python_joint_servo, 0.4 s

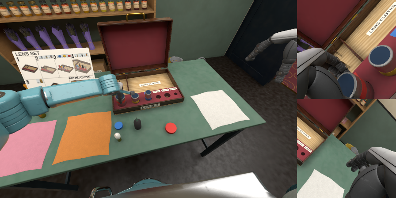R joints 12 80 29 123 -98 94 -152, 382 -420 371, 0 0 -100, 100 0 0, 96, tips 15 -12 123, 21 106 124, 4 106 125. L joints 79 22 -95 86 -142 68 -104, 567 86 90, 1 4 -100, -100 0 0, 47, tips 15 -16 124, 21 -77 125, 4 -78 125. Torso joints 373. Base. Head -8 50. Camera 124 -11 585, 64 -9 -77, -14 -99 0
right.servo_j([0.214, 1.403, 0.500, 2.144, -1.703, 1.635, -2.654])
right.gripper.move(0.096)
right.move_thumb(0.015, -0.012, 0.123)
right.move_index(0.021, 0.106, 0.124)
right.move_middle(0.004, 0.106, 0.125)
left.servo_j([1.371, 0.393, -1.660, 1.509, -2.480, 1.186, -1.807])
left.gripper.move(0.047)
left.move_thumb(0.015, -0.016, 0.124)
left.move_index(0.021, -0.077, 0.125)
left.move_middle(0.004, -0.078, 0.125)
torso.move(0.373)
base.move(0.000, 0.000, 0.000)
head.move(-0.141, 0.871)

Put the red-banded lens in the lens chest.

right.servo_j([0.214, 1.402, 0.501, 2.144, -1.704, 1.636, -2.654])
left.servo_j([1.355, 0.386, -1.668, 1.490, -2.496, 1.169, -1.800])
left.gripper.move(0.032)
left.move_thumb(0.016, -0.037, 0.120)
left.move_index(0.020, -0.064, 0.123)
left.move_middle(0.004, -0.068, 0.123)
